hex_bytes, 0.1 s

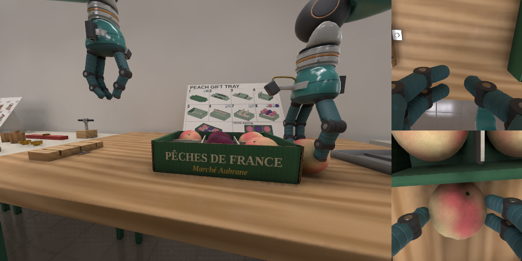R 222 63 255, -1 100 -1, 20 1 98, 57, tips 0 -37 146, 12 37 147, -12 37 147. L -208 -55 326, 0 100 1, 98 0 -21, 15, tips 0 17 146, 12 -16 147, -12 -15 147. Base. Camera 116, 0 12 99, 100 0 0

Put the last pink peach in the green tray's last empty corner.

8008007BB800800800AAA800800800800800800800800800800800800800800800E06800800800800800800800800800800800800
